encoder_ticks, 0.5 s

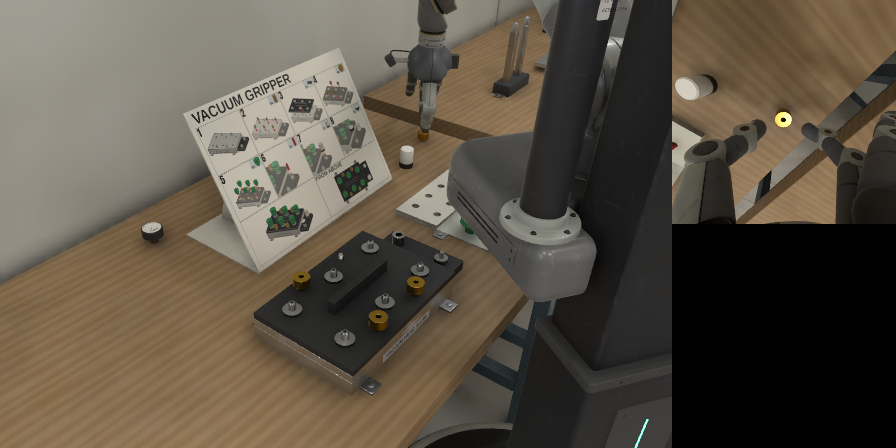R joints 2 56 -4 78 -9 54 -3, 712 -49 866, 0 0 -100, 95 -32 0, 48, tips 0 -36 176, 30 123 159, 0 35 178, -30 123 159. Torso joints 819. Base. Camera -579 556 1510, 79 -24 -56, -28 -96 0
2067,2687,2000,2935,1947,2658,2012,48,0,-36,176,30,123,159,0,35,178,-30,123,159,819,0,0,2048

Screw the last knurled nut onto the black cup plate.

2068,2706,2001,2928,1952,2643,2016,39,0,-31,176,30,125,157,0,30,178,-30,126,156,819,0,0,2048
